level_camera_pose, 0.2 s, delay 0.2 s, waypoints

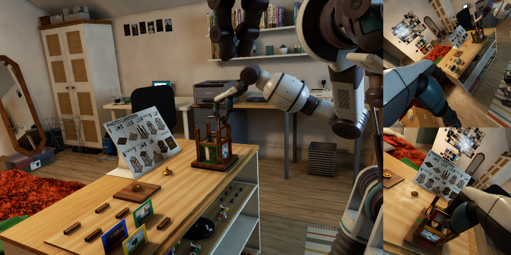R 121 335 1351, -8 100 3, -84 -8 54, 0, tips 22 50 153, 34 66 155, 9 68 154. L 95 -4 293, 0 100 0, 59 0 -81, 119, tips 22 14 152, 30 -130 154, 6 -130 154. Base. Camera 568, -2 25 97, 100 8 0
R530584588492600503416492554000t500500500i500500500m500500500 L524499323500600500559500419119t500500500i500500500m500500500 B500500500

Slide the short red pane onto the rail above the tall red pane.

R530591588492600503416492554000t504523491i497490495m499491496
